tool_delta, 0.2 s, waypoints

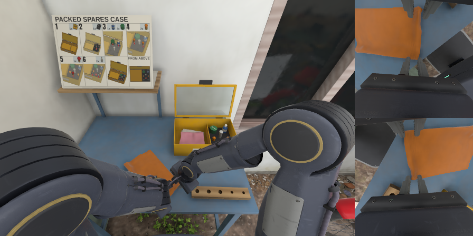R 3 640 296, -24 96 16, -62 -28 73, 19. L -81 641 226, -12 96 26, 61 28 -74, 19. Base. Head 0 41. Camera 697, 0 66 75, 100 0 0

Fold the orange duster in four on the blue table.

R502504486506500500500 L501496484495500499500 B500500500
